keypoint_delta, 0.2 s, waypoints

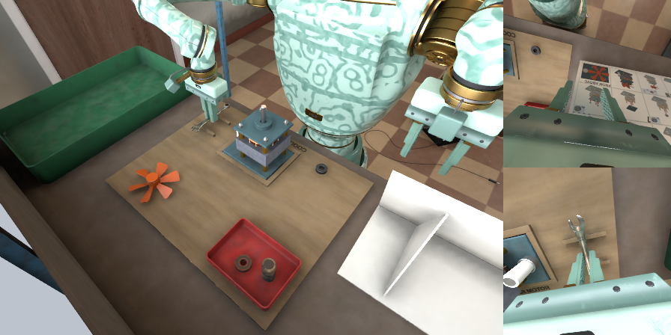R -127 513 624, 0 100 0, -76 0 65, 9. L 277 365 324, 0 100 0, 76 0 -65, 52. Base. Camera 1375, -2 76 65, 100 3 0

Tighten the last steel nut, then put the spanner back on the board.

R499515499492501508506501495 L500500500 B500500500
